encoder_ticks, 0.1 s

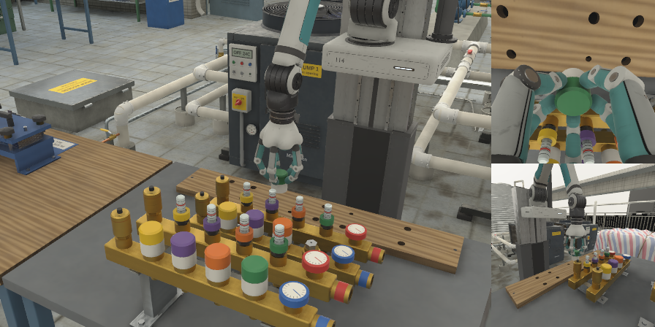R joints 8 41 113 0 26 -48, 532 -63 129, 0 0 -100, 76 64 0, 36, tips 0 -25 147, 24 -8 146, 15 21 147, -15 22 147, -25 -8 146. Torso joints 868. Base. Camera 1520 390 712, -78 -43 -45, -49 87 0
2135,2513,3331,2047,2346,1505,36,0,-25,147,24,-8,146,15,21,147,-15,22,147,-25,-8,146,868,0,0,2048

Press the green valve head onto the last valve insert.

2100,2484,3291,2047,2416,1518,21,0,-9,138,4,-2,135,2,2,134,-2,3,134,-4,-1,135,868,0,0,2048
